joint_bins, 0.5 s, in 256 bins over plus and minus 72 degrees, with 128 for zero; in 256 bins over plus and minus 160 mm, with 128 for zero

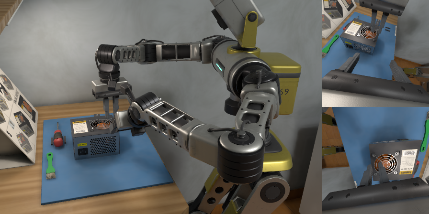R joints 84 14 -75 83 83 -103 136, 465 -21 134, -1 0 -100, 92 38 -1, 18. L joints 75 67 -79 125 -82 43 -20, 405 107 147, 26 -72 -64, -94 -33 0, 88. Torso joints 415. Base. Camera 371 1026 612, -7 -92 -40, -100 6 2

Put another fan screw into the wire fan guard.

130 142 125 130 131 131 18 49 128 128 128 128 128 128 128 203 128 128 128 128
